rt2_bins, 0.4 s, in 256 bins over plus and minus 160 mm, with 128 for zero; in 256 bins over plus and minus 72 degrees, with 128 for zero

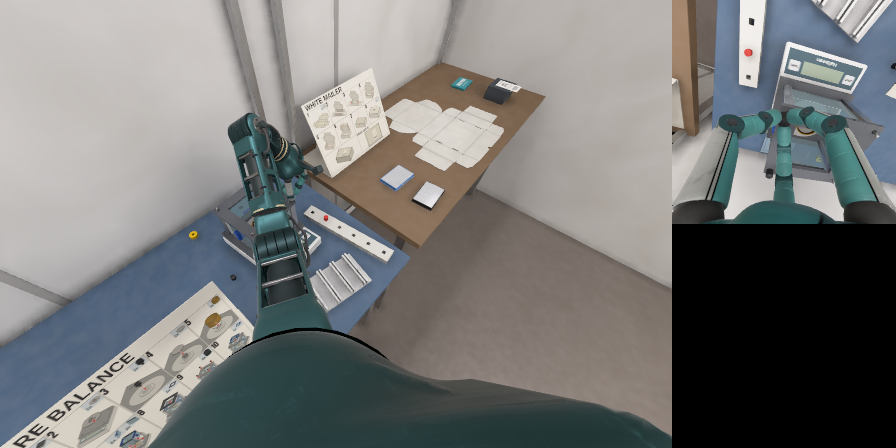R 638 -58 218, 1 0 -100, -34 94 0, 10, tips 0 -13 151, 11 6 151, -12 7 151. Base. Camera 100 -22 781, 56 -18 -81, -30 -95 0

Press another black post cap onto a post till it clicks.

0 129 129 126 128 128 128 255 128 128 128 128 128 128 127 128 128 128 128 128
